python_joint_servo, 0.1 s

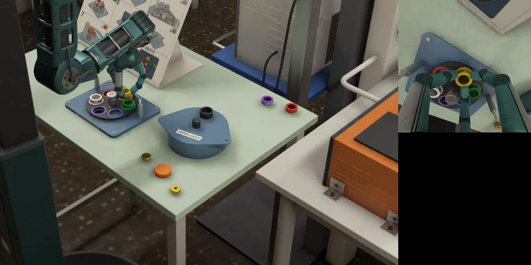R joints -11 -14 114 41 -98 98, 279 113 921, 0 0 -100, 18 -98 0, 28, tips 0 -24 151, 18 11 150, -19 11 150. Torso joints 843. Base. Camera -498 -1254 1979, 48 63 -61, 80 -60 1
arm.servo_j([-0.199, -0.238, 1.995, 0.707, -1.707, 1.704])
arm.gripper.move(0.028)
arm.move_thumb(0.000, -0.024, 0.151)
arm.move_index(0.018, 0.011, 0.150)
arm.move_middle(-0.019, 0.011, 0.150)
torso.move(0.843)
base.move(0.000, 0.000, 0.000)

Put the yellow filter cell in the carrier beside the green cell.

arm.servo_j([-0.200, -0.239, 1.972, 0.705, -1.688, 1.688])
arm.gripper.move(0.013)
arm.move_thumb(0.000, -0.009, 0.144)
arm.move_index(0.001, -0.001, 0.140)
arm.move_middle(-0.002, 0.000, 0.140)
